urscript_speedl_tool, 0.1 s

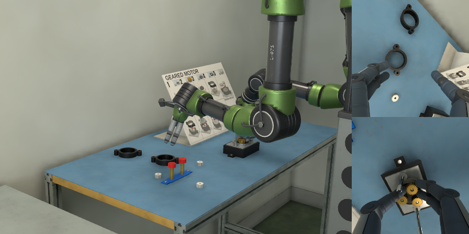R 273 586 1834, 2 100 -3, 60 -3 -80, 18, tips 0 -17 145, 12 19 147, -12 18 147. L -1 529 1695, -26 85 45, 22 -40 89, 79, tips 0 49 145, 12 -47 147, -12 -48 147. Base. Camera 646, 0 27 96, 100 -1 0

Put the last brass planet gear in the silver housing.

speedl(in_tool([-0.004, 0.003, -0.072, 0.00, 0.00, 0.00]), a=5) # right
rq_move(197) # right
set_thumb([0.000, -0.054, 0.000]) # right
set_index([0.000, 0.053, 0.000]) # right
set_middle([0.000, 0.053, 0.000]) # right
speedl(in_tool([0.004, -0.020, 0.048, 0.47, -0.27, -0.50]), a=5) # left
rq_move(93) # left
set_thumb([0.000, 0.000, 0.000]) # left
set_index([0.000, 0.000, 0.000]) # left
set_middle([0.000, 0.000, 0.000]) # left
set_base([0.000, 0.000, 0.00])
